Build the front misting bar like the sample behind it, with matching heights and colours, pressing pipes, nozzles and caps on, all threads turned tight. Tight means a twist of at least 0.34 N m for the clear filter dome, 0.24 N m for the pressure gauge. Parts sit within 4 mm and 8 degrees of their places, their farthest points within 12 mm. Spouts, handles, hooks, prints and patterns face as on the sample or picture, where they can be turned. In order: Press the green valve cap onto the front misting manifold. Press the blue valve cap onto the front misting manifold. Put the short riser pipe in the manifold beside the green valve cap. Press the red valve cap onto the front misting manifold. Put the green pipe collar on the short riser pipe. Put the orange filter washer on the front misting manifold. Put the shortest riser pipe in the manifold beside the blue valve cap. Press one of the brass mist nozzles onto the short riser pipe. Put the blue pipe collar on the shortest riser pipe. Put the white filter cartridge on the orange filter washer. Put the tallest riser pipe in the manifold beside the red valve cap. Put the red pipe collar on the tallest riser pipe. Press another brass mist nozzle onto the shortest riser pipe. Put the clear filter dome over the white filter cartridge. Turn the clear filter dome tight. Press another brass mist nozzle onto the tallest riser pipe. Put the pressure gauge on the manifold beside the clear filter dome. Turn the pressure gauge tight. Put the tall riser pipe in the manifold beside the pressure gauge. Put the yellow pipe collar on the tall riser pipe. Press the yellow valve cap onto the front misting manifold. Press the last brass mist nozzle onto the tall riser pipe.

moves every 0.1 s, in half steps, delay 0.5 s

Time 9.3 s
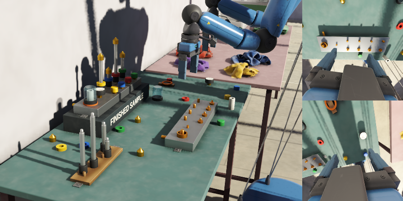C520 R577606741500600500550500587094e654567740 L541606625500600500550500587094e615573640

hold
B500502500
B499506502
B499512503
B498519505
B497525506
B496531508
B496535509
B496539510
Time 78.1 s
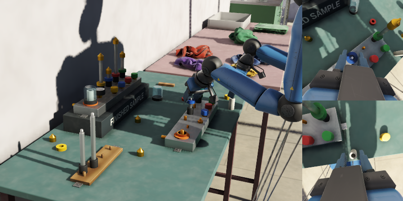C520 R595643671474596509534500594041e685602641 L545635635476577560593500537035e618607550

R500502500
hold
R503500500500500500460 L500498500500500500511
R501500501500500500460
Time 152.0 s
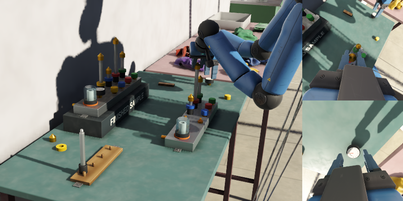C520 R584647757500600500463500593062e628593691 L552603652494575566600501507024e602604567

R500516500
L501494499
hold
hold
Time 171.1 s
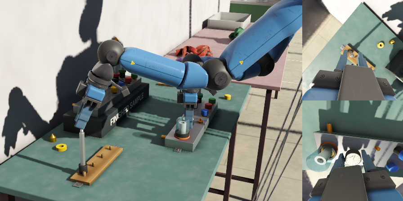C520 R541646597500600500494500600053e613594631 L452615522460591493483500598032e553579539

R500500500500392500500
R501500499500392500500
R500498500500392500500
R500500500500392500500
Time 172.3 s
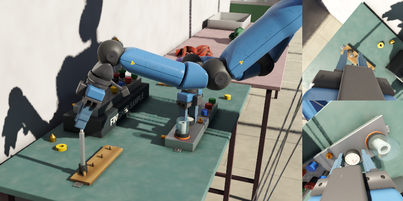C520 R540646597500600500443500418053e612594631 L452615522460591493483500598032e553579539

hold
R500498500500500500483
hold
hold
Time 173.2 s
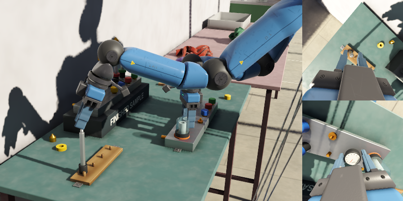C520 R540646597500600500520500402052e612594631 L452615522460591493483500598032e553579539

R501500499500546500500
R501500499500592500500
R501500499500608500500
R501500499500610500500
R501500499499608501500
R501500499499608501500
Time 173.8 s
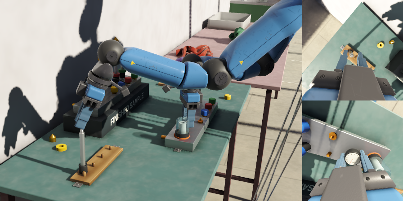C520 R540646597500600500515500401044e612594631 L452615522460591493483500598032e553579539

R501500499500610500500
R501500499499608501500
R500500497499608501500
R500500497499610501500
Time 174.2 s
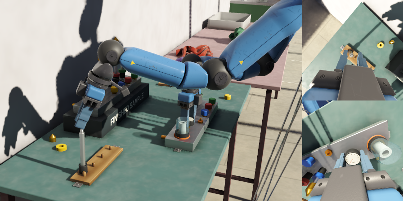C520 R540646597500600500438500421044e612594631 L452615522460591493483500598032e552579539

R500500497499608501500
R500500497500608500500
R500500497500608500500
R499500499499608501500
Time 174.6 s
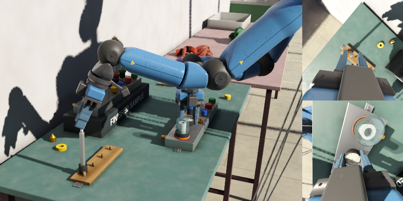C520 R541646597500600500400500492044e612594631 L452615522460591493483500598032e553579539

R499500499500608500500
R499500499501610501500
R499500499501610501500
R499500499501608501500
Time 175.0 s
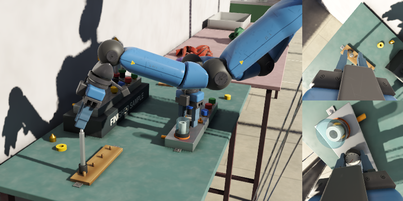C520 R541646597501600500427500568044e612594631 L452615522460591493483500598032e553579539

R499500499501608501500
R499500499501608501500
R499500499501608501500
R499500501500610500500
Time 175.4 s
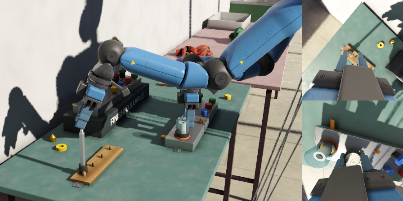C520 R541646597501600500501500600044e612594631 L452615522460591493483500598032e553579539

R499500501500610500500
R500500500500608500500
R500500500500608500500
R500500500500608500500
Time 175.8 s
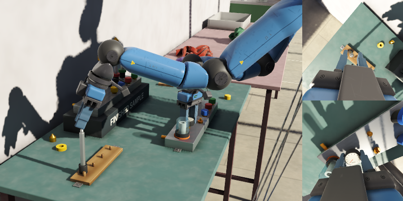C520 R541646597500600500574500568044e613594631 L452615522460591493483500598032e553579539

R500500500500608500500
R500500500500600500510
R500500500500562500509
R500500500500522500500
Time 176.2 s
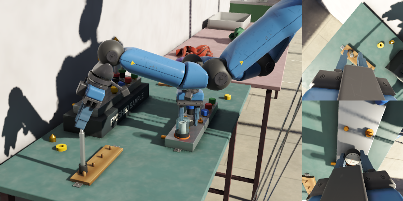C520 R541646597500600500600500491044e613594631 L452615522460591493483500598032e553579539

hold
hold
hold
R501500501500492500500
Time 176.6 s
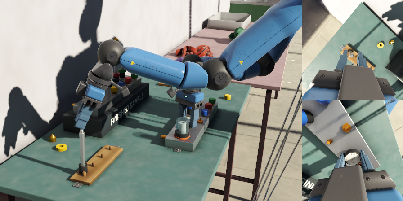C520 R540646597500600500567500425044e613594631 L452615522460591493483500598032e553579539

R501500501500456500500
R500498500500418500500
R500498500500400500500
R500500500500396500500
R501500499500396500500
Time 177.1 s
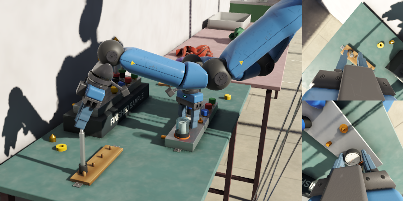C520 R540646597500600500563500423053e613594631 L452615522460591493483500598032e553579539

R501500499500396500500
R501500501500394500500
R501500501500396500500
R500498500500396500500
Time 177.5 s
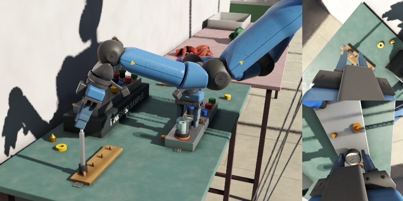C520 R540646597500600500594500465053e613594631 L452615522460591493483500598032e553579539

R500498500500396500500
R500500500500396500500
R500500500500396500500
R500500500501396501500
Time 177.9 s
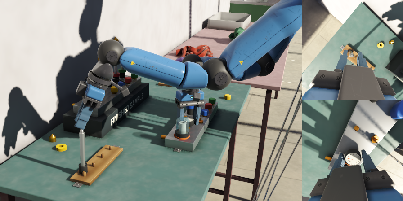C520 R541646597500600500590500543053e613594631 L452615522460591493483500598032e553579539

R500500500501396501500
R500500500500396500500
R500498500500396500500
R501498501500396500500
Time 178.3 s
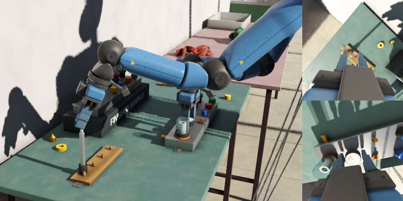C520 R541646597500600499533500594053e613594631 L452615522460591493483500598032e553579539

R503500500500394500500
R500500500500396500500
R500500500501396501500
R500498500501396501500
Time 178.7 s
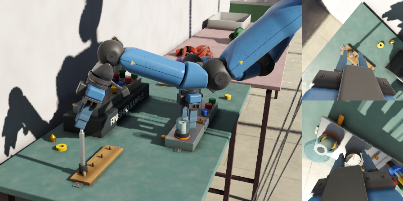C520 R540646597500600500456500590053e613594631 L452615522460591493483500598032e553579539

R501498499500396500500
R500500500500396500500
R501500501500402500500
R501500501500440500500
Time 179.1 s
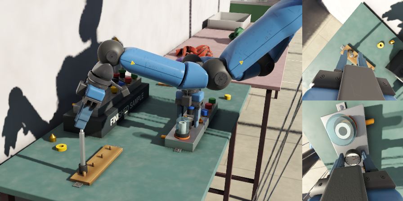C520 R541646597500600499405500531053e613594631 L452615522460591493483500598032e553579539

R500500500500480500500
hold
R500498500500500500482
hold
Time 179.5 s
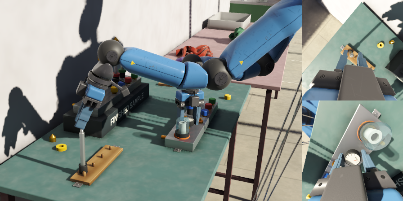C520 R541646597500600500411500453053e613594631 L452615522460591493483500598032e553579539

hold
hold
hold
hold
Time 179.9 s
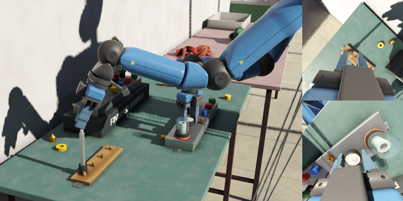C520 R541646597500600500427500431053e613594631 L452615522460591493483500598032e553579539

R500500500500544500500
R500500500500590500500
R500500500500604500500
R500500500500604500500
R500500500500604500500
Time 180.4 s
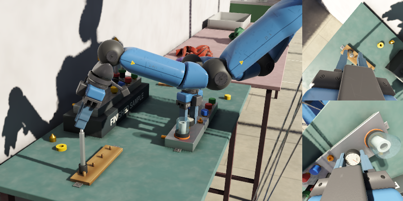C520 R541646597500600500427500431044e613594631 L452615522460591493483500598032e553579539

R500500500500604500500
R500500500500606500500
R500500500500606500500
R500500500500604500500
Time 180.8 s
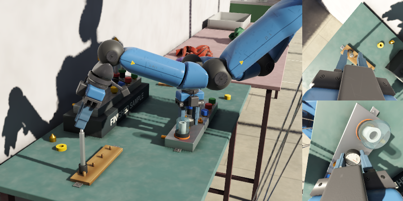C520 R541646597500600500403500478044e613594631 L452615522460591493483500598032e553579539

R500500500500604500500
R500500500500604500500
R500500500500604500500
R500500500500606500500
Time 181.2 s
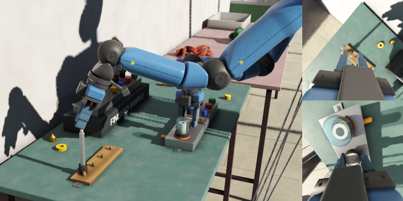C520 R541646597500600500416500554044e613594631 L452615522460591493483500598032e553579539

R500500500500606500500
R500500500500604500500
R500500500500604500500
R500500500500604500500
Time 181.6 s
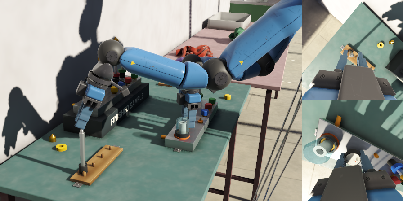C520 R541646597500600500480500598044e613594631 L452615522460591493483500598032e553579539

R500500500500604500500
R500500500500606500500
R500500500500602500500
R500500500500578500500
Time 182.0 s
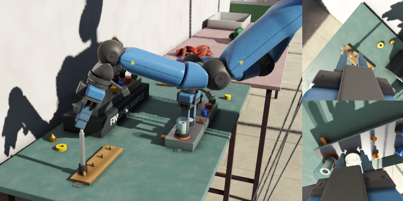C520 R541646597500600500557500582044e613594631 L452615522460591493483500598032e553579539

R500500500500554500500
R499500499500544500500
R499500499500540500500
R500500500500532500500
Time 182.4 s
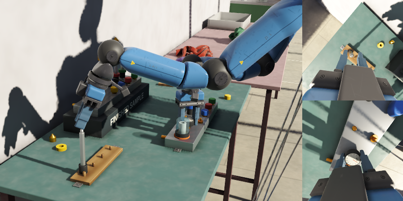C520 R541646597500600500599500517044e613594631 L452615522460591493483500598032e553579539

hold
hold
hold
L501510501
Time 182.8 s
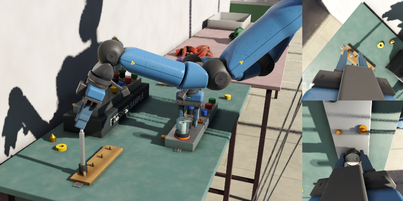C520 R541647597500600500596500473045e613594631 L452615522460591493483500598032e553579539

L500524500
L500542500
L500556500
L501556501
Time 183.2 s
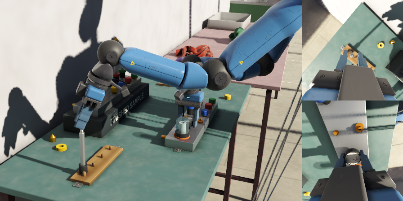C520 R540647597500600500593500464044e612594631 L452615521460592493483500598032e553579539

L501546501
L501534501
L503522500
L503510500
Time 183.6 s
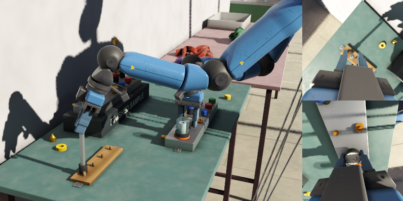C520 R540647597500600500593500464044e612594631 L452621521460592493483500598032e553579539

R500500503500510500500
hold
R502500504500510500512 L499498501500500500468
hold
